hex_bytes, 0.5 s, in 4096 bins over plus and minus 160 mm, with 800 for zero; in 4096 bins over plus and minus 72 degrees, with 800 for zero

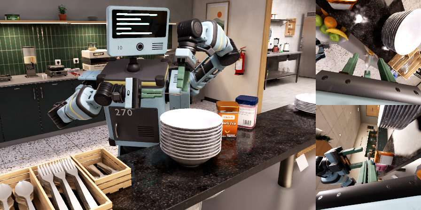R 3 227 950, 97 -6 -23, -3 94 -35, 2. L 85 200 945, -14 93 -35, -35 -38 -86, 52. Camera 383, 0 27 96, 100 0 0

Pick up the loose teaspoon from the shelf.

82881E7BA81C7FF82EFF1D385355D85D76B1BD1004
